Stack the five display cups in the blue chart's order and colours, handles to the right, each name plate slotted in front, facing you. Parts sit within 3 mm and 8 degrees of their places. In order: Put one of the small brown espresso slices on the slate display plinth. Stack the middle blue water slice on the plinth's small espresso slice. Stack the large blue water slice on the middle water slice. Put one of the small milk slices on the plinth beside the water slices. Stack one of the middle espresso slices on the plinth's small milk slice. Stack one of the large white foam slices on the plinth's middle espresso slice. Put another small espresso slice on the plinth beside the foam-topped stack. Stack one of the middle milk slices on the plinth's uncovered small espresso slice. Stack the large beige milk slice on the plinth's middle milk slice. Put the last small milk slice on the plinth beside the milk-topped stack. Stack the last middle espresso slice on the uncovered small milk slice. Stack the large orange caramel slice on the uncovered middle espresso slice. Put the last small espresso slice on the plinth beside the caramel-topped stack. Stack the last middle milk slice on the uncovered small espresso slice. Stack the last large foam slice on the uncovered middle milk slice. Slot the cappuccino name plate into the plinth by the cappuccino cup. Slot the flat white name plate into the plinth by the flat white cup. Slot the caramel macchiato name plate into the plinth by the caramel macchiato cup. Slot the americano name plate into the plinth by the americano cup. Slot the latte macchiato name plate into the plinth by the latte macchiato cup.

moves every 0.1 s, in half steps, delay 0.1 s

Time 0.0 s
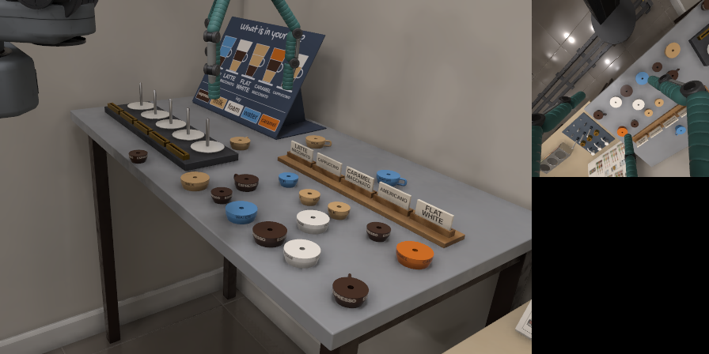C523 R490544435500600500442500582128e440441440

hold
B500505500
B500518500
B500534500
B500545500
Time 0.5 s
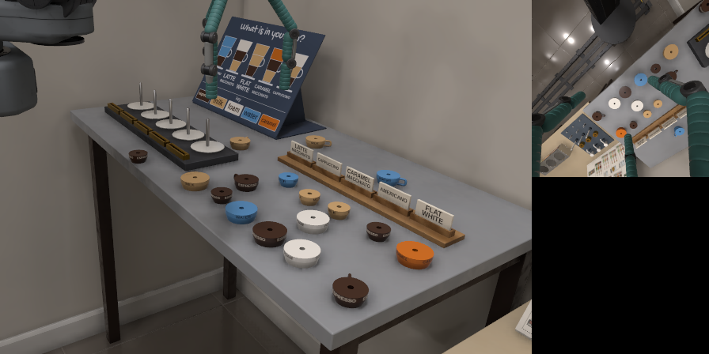C523 R488545438499600500442499582128e438441443

B500548500
B500541500
B500527500
B500511500
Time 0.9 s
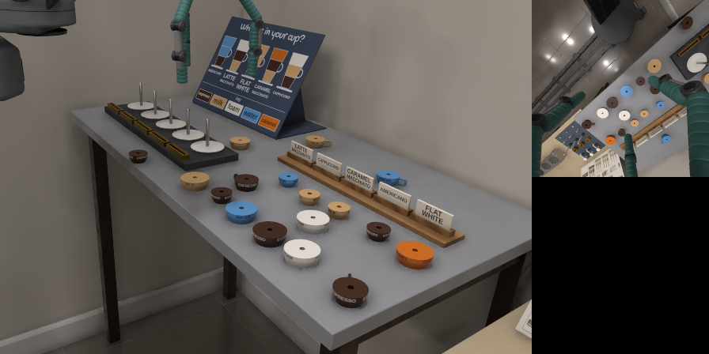C523 R476544456500600499442501582128e427441459

hold
hold
hold
hold
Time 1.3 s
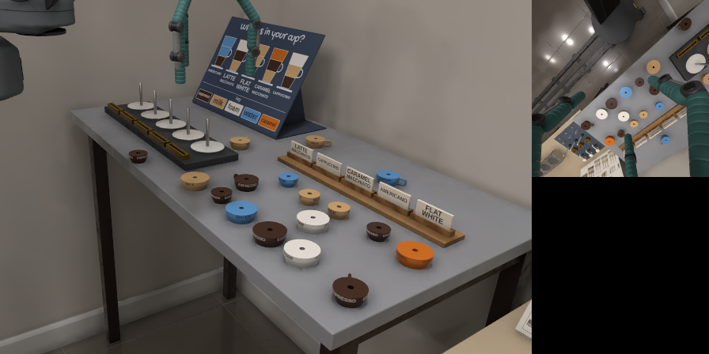C523 R476544455500600500442500582128e425441461

hold
hold
hold
hold
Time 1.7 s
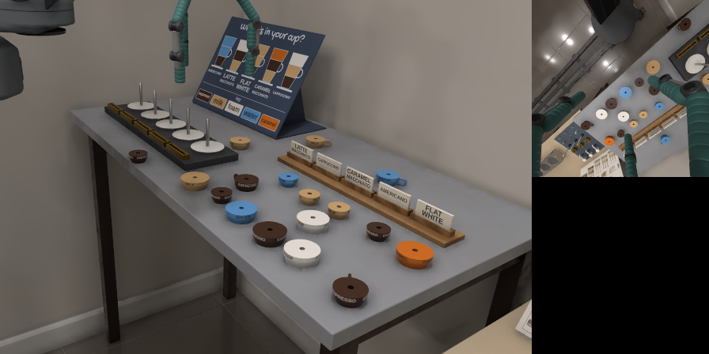C523 R476544455500600500442500582128e425441461

hold
R500504500
R500514500e500514500
R500528500e498530499
